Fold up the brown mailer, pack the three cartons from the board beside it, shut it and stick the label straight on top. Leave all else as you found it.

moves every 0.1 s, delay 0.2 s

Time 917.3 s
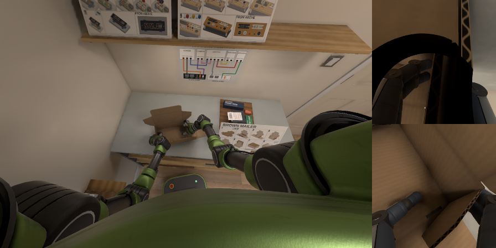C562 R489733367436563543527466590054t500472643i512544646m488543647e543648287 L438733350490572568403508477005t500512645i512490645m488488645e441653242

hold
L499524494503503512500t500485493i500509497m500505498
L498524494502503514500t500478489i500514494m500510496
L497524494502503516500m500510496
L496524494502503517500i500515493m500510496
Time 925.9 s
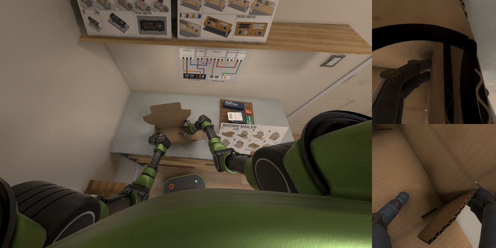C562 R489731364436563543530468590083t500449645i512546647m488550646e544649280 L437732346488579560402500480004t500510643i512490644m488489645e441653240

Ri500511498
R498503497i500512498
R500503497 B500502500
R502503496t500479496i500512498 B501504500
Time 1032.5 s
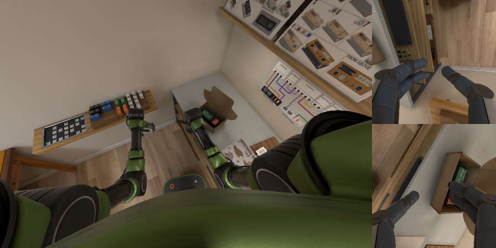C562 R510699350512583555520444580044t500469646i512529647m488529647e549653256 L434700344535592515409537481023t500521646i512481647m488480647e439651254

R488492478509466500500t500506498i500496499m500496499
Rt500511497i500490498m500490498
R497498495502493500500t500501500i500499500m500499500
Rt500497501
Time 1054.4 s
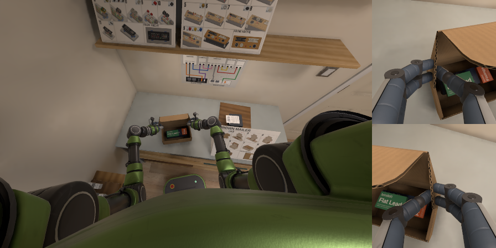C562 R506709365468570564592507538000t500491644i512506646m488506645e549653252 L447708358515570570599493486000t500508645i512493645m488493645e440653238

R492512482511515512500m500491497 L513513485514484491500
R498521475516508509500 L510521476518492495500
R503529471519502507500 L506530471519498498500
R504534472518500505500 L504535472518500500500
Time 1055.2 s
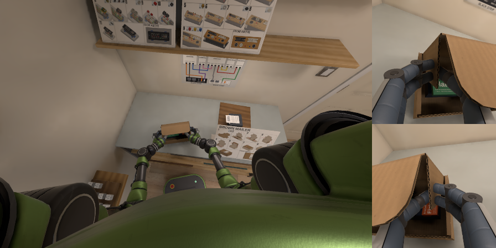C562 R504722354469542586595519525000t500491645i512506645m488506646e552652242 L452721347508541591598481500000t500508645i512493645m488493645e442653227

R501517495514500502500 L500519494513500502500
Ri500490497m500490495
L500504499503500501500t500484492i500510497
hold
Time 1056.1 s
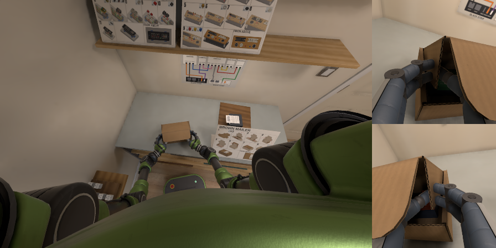C562 R505729351468526591594517528000t500491645i512506646m488507646e550653249 L452728344507525596598482497000t500508645i512494645m488493646e441653234

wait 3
L500500500500500500500
hold
Li500509497
hold
hold
Rt500508496i500495498m500494497 Lt500492497i500504499m500506498
Rt500499500i500499500m500499500 Lt500501500i500501500m500501500
Rt500498500i500501500m500501500 Lt500501500i500499500m500499500
Rt500498500i500503500m500503500 Lt500502500i500497500m500497500
Rt500497500i500504500m500504500 Lt500503500i500496500m500496500
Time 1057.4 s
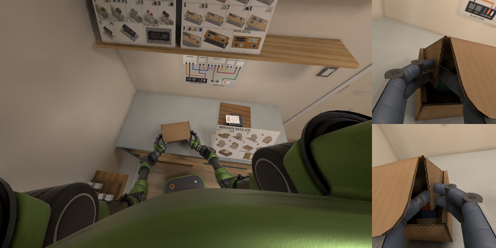C562 R505729351468526591594517528000t500489645i512507646m488507646e550653249 L452728344507525597598482497000t500510646i512493645m488492646e441653234

Rt500492500i500509500m500509500 Lt500508500i500491501m500492500
Rt500484500i500518500m500517500 Lt500509500i500489501m500490500
Rt500481500i500525499m500521500 Lt500507500i500489501
Rt500485500i500523499 Lt500504500i500494500m500496500
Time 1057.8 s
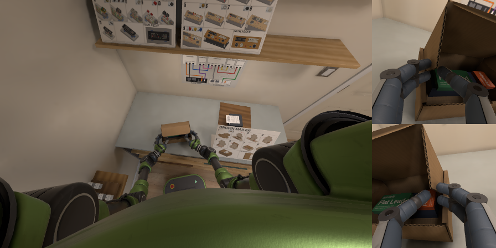C562 R505729351468526591594517529019t500481645i512517646m488517646e550653248 L452728344507525596598482497016t500517646i512484646m488484646e441653233

Ri500510500m500509500 Li500499500
Ri500501501
Ri500497501
hold
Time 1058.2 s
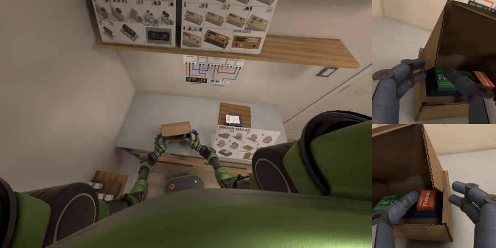C562 R505729351468526591594517529051t500466645i512536646m488532646e550653248 L452728344507525596598482497024t500521646i512479646m488480646e441653234

hold
R504498493 L498498491
R510495483 L495496479499501501500
R517491472499500497500 L491493467497501503500
R522486466498500493500 L488488462495500507500
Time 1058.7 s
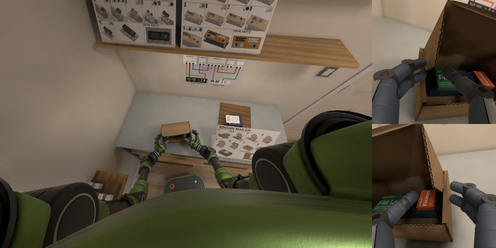C562 R505729350468526591594517529050t500466645i512533646m488532646e551653248 L452728344507525596598482497024t500521646i512480646m488480646e441653233

R520482469496500485500 L487486466490500513500
R515479478493501475500 L487486476484500519500
R510478488492501469500 L488487487481499523500
R508478496492502468500 L488488494481499524500
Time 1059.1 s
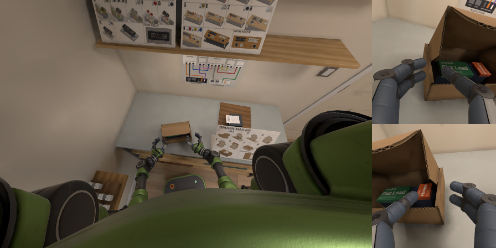C562 R511725341470531590595511529050t500466645i512533646m488532646e552651234 L449725333506531595599489497024t500521646i512480646m488480646e445652219

R507479499492502469500 L489489497482499523500
R506479499492502469500 L490489498482499523500
R506480499492502469500 L490489497482498522500
R506479498492503468500 L490489496481498523500
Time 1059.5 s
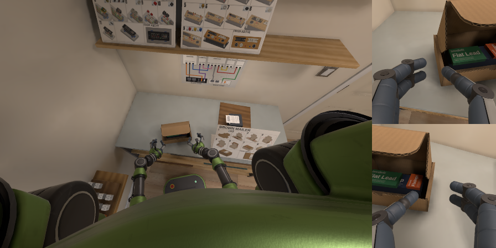C562 R514718338486550586593476529050t500466645i512533646m488532646e559646222 L444722329494553584598517496024t500521646i512480646m488480646e446649208

R507479498491503466500 L490489496480499525500
R508478499491503464500 L489489497479499527500
R509478500490504462500 L488489497478499528500
R509478499490504461500 L487489497478498528500
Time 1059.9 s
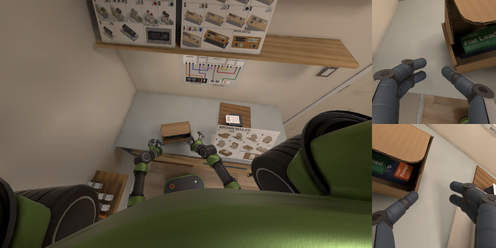C562 R515712337507559580579447532050t500466645i512533646m488532646e566647227 L441718328477566571590542490024t500521646i512480646m488480646e441649208

R507477498490503461500 L487489496477498528500
R499476497490497464500 L489490497479498524500
R485474496489488471500 L491493498482498516500
R469473496488478480500 L494499500489499502500
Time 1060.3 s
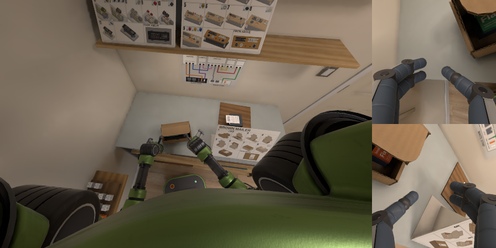C562 R518705336535559573551423538050t500466645i512533646m488532646e564651239 L437715326455571554573564477024t500521646i512480646m488480646e438651217

R457474496488470490500 L498505502498500487500
R449477500488467498500 L502509504506500475500
R445479507489467501500 L504511505510499470500
R444480516490470502500 L505511506513499467500
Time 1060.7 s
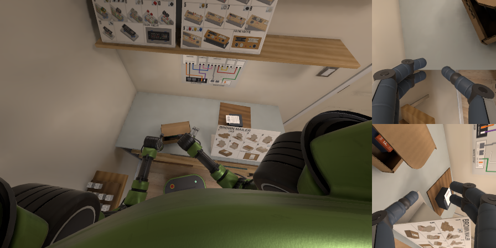C562 R508696335529560574522420556050t500466645i512533646m488532646e559652246 L435715326454576546573561471024t500521646i512480646m488480646e439652220

R445483526492474501500 L505512507513499467500
R447484533493478501500 L504513507513499467500
R448485537494480500500 L504513507513499467500
R457487531495484500500 L504513507513499467500
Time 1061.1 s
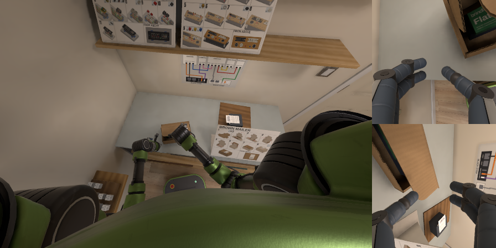C562 R491691340505568573504427568050t500466645i512533646m488532646e551653253 L437719329480582554590538477024t500521646i512480646m488480646e442651218

R473492519 L505513506514499466500
L505512507514499466500
L506512506514499467500
L505509505511499473500
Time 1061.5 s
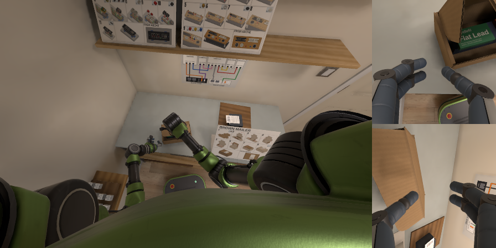C562 R477687350491572569490431572050t500466645i512533646m488532646e539652265 L440724331510575565598504481024t500521646i512480646m488480646e446652222

L503506503507499483500
L501502502
hold
hold
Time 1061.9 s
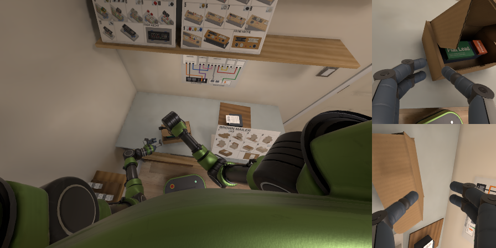C562 R476686351491572568490431572050t500466645i512533646m488532646e539652266 L442727333531559575595474481024t500521646i512480646m488480646e443653232

hold
hold
hold
L504504505
R501502497 L507509510
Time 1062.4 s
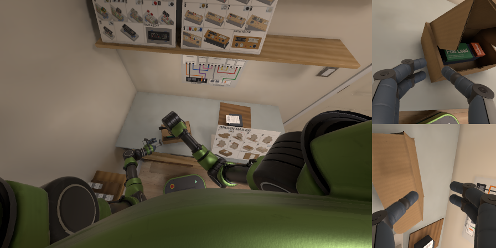C562 R476687351491572568490431572050t500466645i512533646m488532646e539652266 L442727334532558575594473481024t500521646i512480646m488480646e443653232

R502514488 L509512512
R504527480 L508513511
R504530480501500500500 L506511507500501500500
R503526486 L503510503
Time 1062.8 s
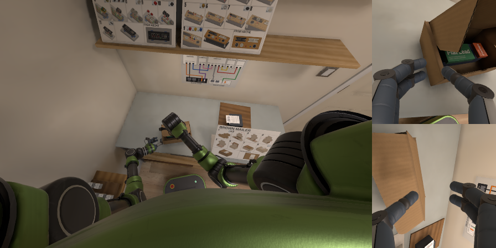C562 R476689349491572568490431572050t500466645i512533646m488532646e539652265 L444730337532558575594473481024t500521646i512480646m488480646e441653234

R502522492500500501500 L502509500
R502521494498500500500 L501508500
R501520497496500500500
R500520500493500499500
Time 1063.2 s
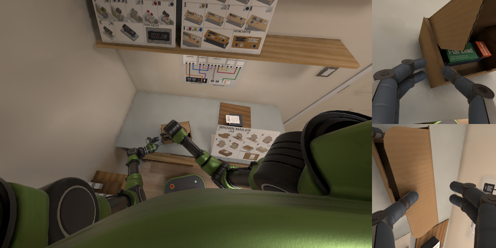C562 R477698345491572569490431571049t500466645i512533646m488532646e543653261 L444734338533558575594473480024t500521646i512480646m488480646e439653239

R500520503491500499500t500499501
R500520505490500499500
R499520507489500499500t500498501 L501504499
R499520507490500499500
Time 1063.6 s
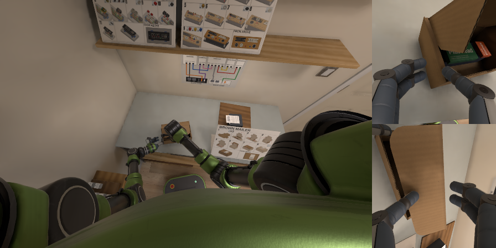C562 R477705345492577563489436576049t500467645i512533646m488532646e541652263 L444734339533558575594472480024t500522645i512480646m488480646e438653240

R499519508493500499500
R500520507
R500520506501500500500
R500520504505500501500
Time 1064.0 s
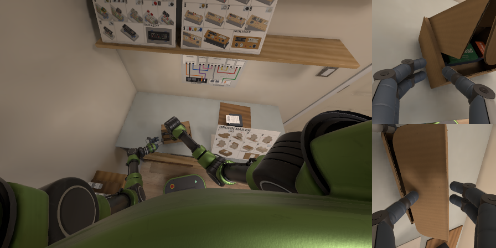C562 R476712347493583555489445583050t500466646i512533646m488532646e537651268 L444734339533558575594472480025t500522645i512480646m488480646e439653240

R500520500509500501500t500499500 Lt500498500
R501521495512500502500
R502522493515500502500m500500501
R502521492516500503500
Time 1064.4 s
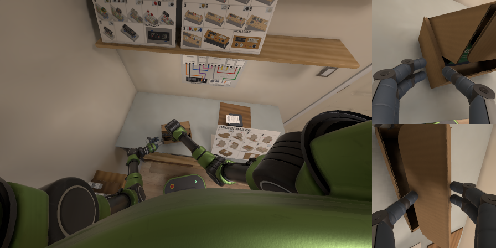C562 R476718349492580559489440579051t500465646i512533647m488533646e537651268 L444734339533558575594472480025t500522645i512480646m488480646e439653240

R502515494513500502500
Rt500502500i500496500m500496500 L501504499
Rt500506499i500489499m500489498
Rt500507499m500487498
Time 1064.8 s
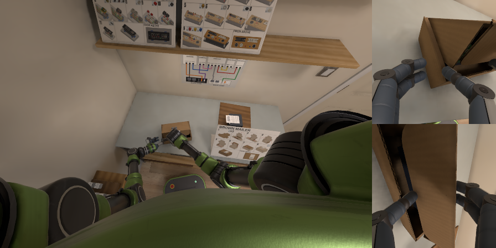C562 R476723347491569572491428569058t500465646i512539647m488539647e541652263 L444734339533558575594472480024t500521645i512480646m488480646e438653241

Ri500486498m500486498
Rt500506499i500486498m500486498
Rt500506499i500485498m500485498
Rt500506499i500485498m500484498 Lt500498500
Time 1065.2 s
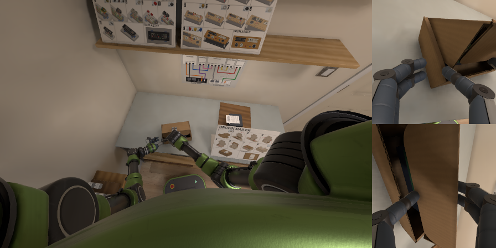C562 R476723347490568573491427567054t500468645i512539647m488539647e542653262 L444734339533558575594472480024t500521645i512480646m488480646e438653240

Rt500506499i500484498
Rt500506499 Lt500498500
Rt500507498i500485498m500485498 Lt500498501
Rt500504499i500487498m500486498
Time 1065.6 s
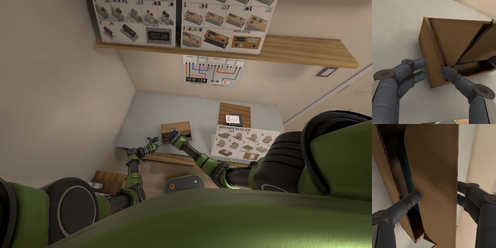C562 R476723347490568573491426567050t500471645i512538647m488538647e542653262 L444734339533558575594472480024t500521645i512480646m488480646e438653240

Rt500501500i500489499m500488499
R502505497t500502500i500484498m500484498 Lt500498500
R502506496t500507498i500479496m500479496
R502507496t500508498m500478496
R502508495499499500500t500509498i500478496m500478495 Lt500498500
R503510494t500510497i500482497m500481497
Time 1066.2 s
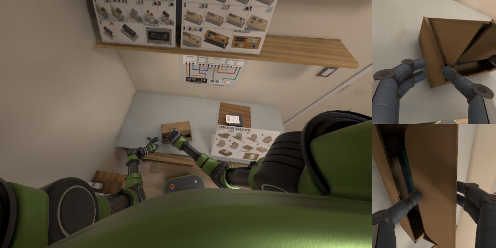C562 R476723347490568573491426567048t500473644i512537647m488537647e542653262 L444734339533558575594472479024t500521646i512480646m488480646e438653240

R503511494499499499500t500509497i500481497
R503511493496500498500t500508497m500480496 L500501499
R504512491487500497500t500507498i500479496m500479496 L497493495
R504513490478500496500i500478496m500477496 L493484492500501505500t500504499i500495500m500494500
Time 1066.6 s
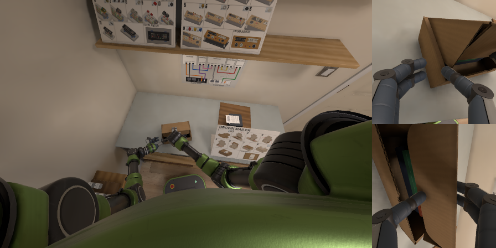C562 R476723347489567574492425566040t500480642i512537646m488537647e542653262 L444734339533558575594472479024t500521646i512480646m488480646e438653240

R504514488470499495500t500505498i500476495 L490479491500505513500t500506499i500494500
R504515489468499494500t500507498i500474495m500474495 L487475494501509521500t500506498
R500506494474500496500t500507499i500489499m500488499 L490481493500511527500t500504500
R501507493481500497500t500504499i500496500m500495499 L490484494500512529500t500501500
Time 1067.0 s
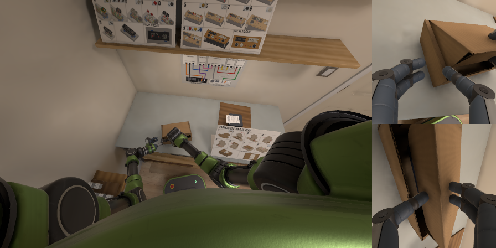C562 R477727343492582557489442581027t500482641i512526645m488526645e537651267 L442730336530561573595480477032t500525645i512475646m488476646e442653233

R502511494t500502499i500501500m500501500 L490485495500512530500
R502513494t500502498i500501499m500501499 L490486495500513530500
R501514496499500500500t500501498i500501499m500501499 L490486496500513531500
R501514496t500499500i500502500m500502500 L490486496500513531500
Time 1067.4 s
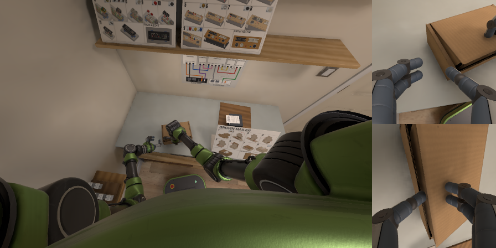C562 R477730341495591540487460591031t500480643i512527646m488527646e534650273 L439725334519569570592512464036t500527645i512474646m488475646e444653227

R501515497501500500500t500497501 L490486496500513531500
R501514499t500494503i500499500m500499500 L490487496499513530500
R501513500500500500500t500492504 L489488496499513530500
R501508501t500485508i500496501m500496501 L489488497499512530500
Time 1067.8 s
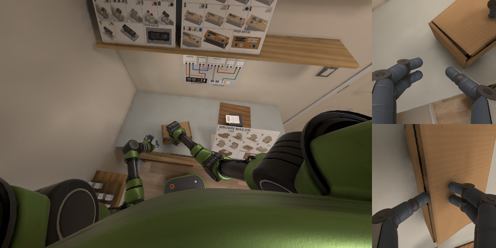C562 R477732341494591541487459590028t500487638i512532645m488532646e533650273 L434720333504573568576542450036t500527645i512474646m488475646e444652224

R503499501i500496501m500496501 L489488497500512530500
R510489502501500500500t500485508 L490488497500513530500
R526481504503500500500i500495500m500495500 L490487497500513531500
R544474505506500501500t500496502m500496499 L492488496500512528500
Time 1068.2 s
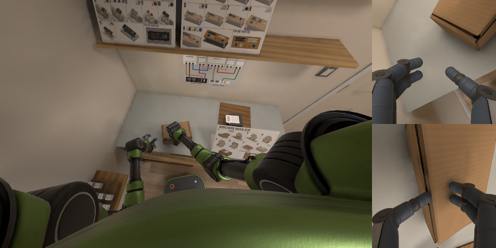C562 R477732341494591541487459590027t500485640i512530646m488530647e534650272 L431716332489572569549564441036t500527645i512474646m488475646e443652220

R554468506508500501500t500505499i500496499m500496499 L495490496500508519500
R559468505509500501500t500500501i500499500m500499500
R560469506509500501500t500497501m500499500
R559470507508500501500i500500501m500500501
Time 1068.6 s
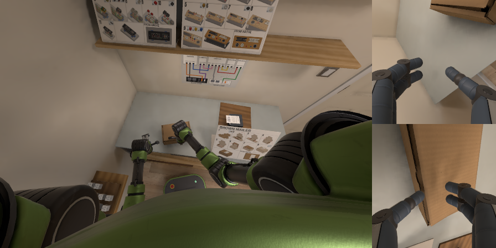C562 R491724342493589546488454588030t500478644i512525646m488526646e545653261 L428713330478567571522574436036t500527645i512474646m488475646e442651216

R558470508508501500500
R553473507508501500500
R536481503
R519490500
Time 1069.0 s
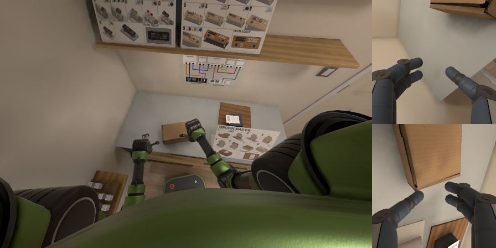C562 R510714345492584554488446583034t500474645i512525647m488526647e551653251 L427712330478567571521574436036t500527645i512474646m488475646e442651217

hold
hold
hold
hold
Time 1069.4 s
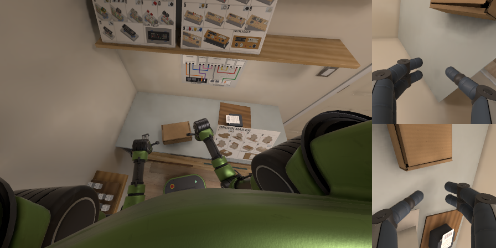C562 R517710346492582557489443581034t500474645i512525647m488526647e552653249 L427712330478567571521574436036t500527645i512474646m488475646e442651217

hold
hold
L500501498
hold
hold
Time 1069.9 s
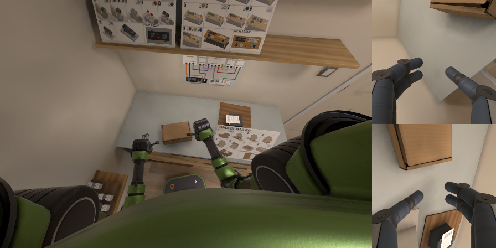C562 R517710346492582557489443581034t500474645i512525647m488526647e552653248 L427712330478567571521574436036t500527645i512474646m488475646e442651217

hold
R481507496497500500500
R462515492495499499500
R447520488492499499500
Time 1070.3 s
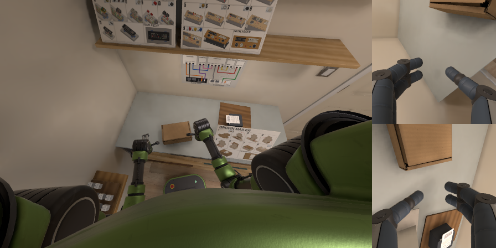C562 R517710346492582557489443581034t500474645i512525647m488526647e552653248 L427713330478567571521574436036t500527645i512474646m488475646e442651217

R442522486491499499500
R441522486491499499500
R442523486491499499500
R448524488492499499500
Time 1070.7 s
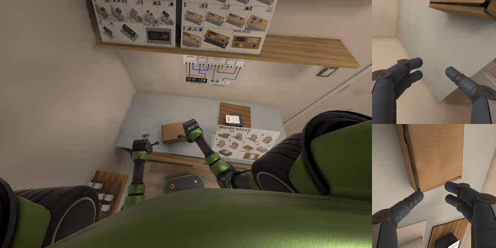C562 R500717342493587550487450586034t500474645i512525647m488526647e549653256 L427713330477567571521574436036t500527645i512474646m488475646e442651217

R457524489493499500500
R473524493
R486523495
R496520498
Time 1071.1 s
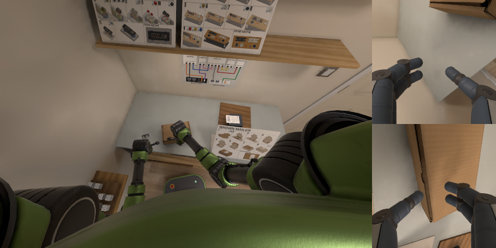C562 R484725338494591542486458590034t500474645i512525647m488526647e541652265 L427713330478567571521574436036t500527645i512474646m488475646e442651216

R499515499
R501512499
R501511499
R501512499
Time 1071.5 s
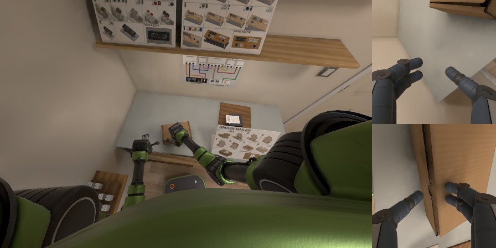C562 R481731338494591541486459590034t500474645i512525647m488526647e537651268 L427713330478567571521574436036t500527645i512474646m488475646e442651216

R501511500m500499500
R501508500
hold
R501503499
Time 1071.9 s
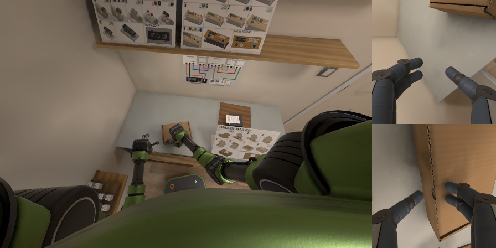C562 R481735338493591541486458590034t500474645i512525647m488525647e537651269 L427713330478567571521574436036t500527645i512474646m488475646e442651217

hold
Rm500499500
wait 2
R501504499
R501505499
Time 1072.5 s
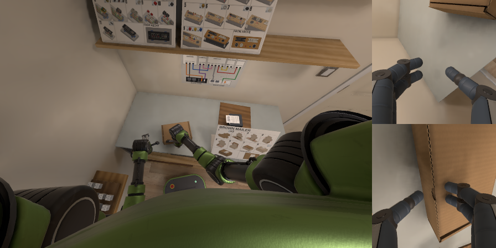C562 R481735338493591542486458590034t500474645i512525646m488525646e537651269 L427713330478567571521574436036t500527645i512474646m488475646e442651217

R501506499
R501507499498500499500
hold
Rm500498500
hold
Ri500498500m500497500
